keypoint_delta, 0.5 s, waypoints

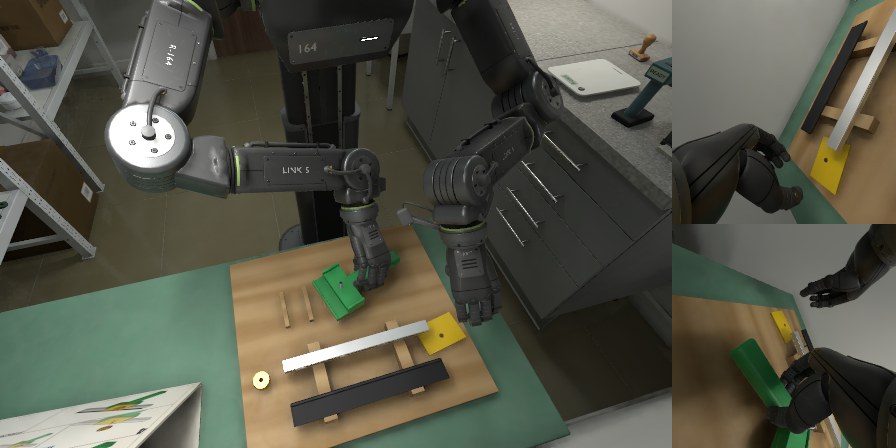R 41 563 317, -25 95 -15, 58 2 -81, 23, tips 12 22 104, 17 57 105, 4 57 105, -10 57 103, -23 53 92. L 190 510 234, 25 97 0, -1 0 100, 32, tips 12 -17 104, 18 -62 105, 3 -62 105, -10 -62 102, -23 -64 92. Base. Camera 613, -2 79 61, 100 2 0

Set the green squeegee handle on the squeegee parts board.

R500508501509500488490499511t500523492i499487496m500494498r500496499l500501500 L500500500500500505500500496t500500500i500500500m500500500r500500500l500500500 B500500500
